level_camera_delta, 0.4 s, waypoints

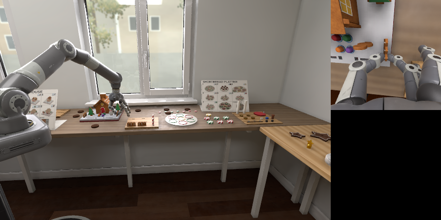R -397 445 1277, -9 99 12, 100 8 5, 2, tips 0 -14 176, 30 94 176, 0 11 178, -30 95 176. Base. Camera 505, 0 32 95, 100 1 0

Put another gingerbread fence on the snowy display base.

R495505497508499482498t500505498i500500500m500492496r500500500 B500500500
